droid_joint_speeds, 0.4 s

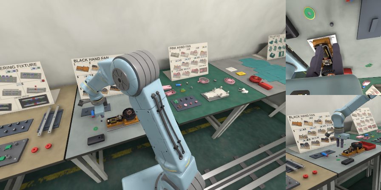R joints -24 28 8 100 -21 60 107, 497 251 78, 1 0 -100, 100 1 1, 22. Torso joints 389. Base. Camera 20 158 584, 71 -24 -66, -32 -95 0

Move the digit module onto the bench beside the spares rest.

[0.28, -0.28, -0.05, 0.47, 0.13, -0.24, -0.26, 0.69, 0.000, 0.000, 0.000, 0.000]
